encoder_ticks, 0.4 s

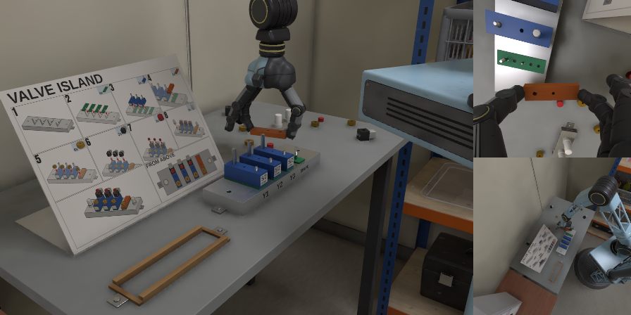R joints -26 36 -5 125 9 18 -25, 548 196 87, 2 0 -100, 77 63 2, 87, tips 0 -57 176, 30 95 176, 0 53 178, -30 96 176. Torso joints 548. Base. Camera -406 702 460, 84 -37 -39, -40 -91 -1
1749,2461,1991,3468,2147,2254,1760,87,0,-57,176,30,95,176,0,53,178,-30,96,176,548,0,0,2048

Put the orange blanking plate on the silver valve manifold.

1699,2426,1968,3564,2210,2204,1874,72,0,-45,176,30,96,176,0,34,176,-30,96,176,548,0,0,2048
